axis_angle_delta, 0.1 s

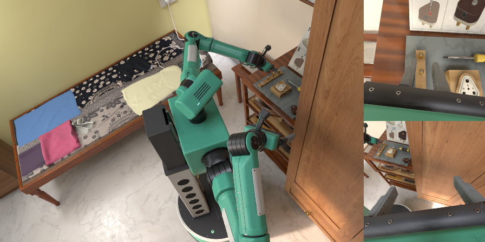R 284 -245 549, 68 39 -62, 61 -78 17, 110. L 610 442 112, 68 9 -73, 12 -99 -1, 30. Base. Camera 25 -734 1391, -4 62 -78, 95 -23 -23

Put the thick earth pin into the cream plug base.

right position: 0.0 0.0 0.0
left position: 0.0 0.1 -2.0; rotation: 0.28 -0.96 -0.03 0.4; gripper: 2.2
base: 0.0 0.0 0.0
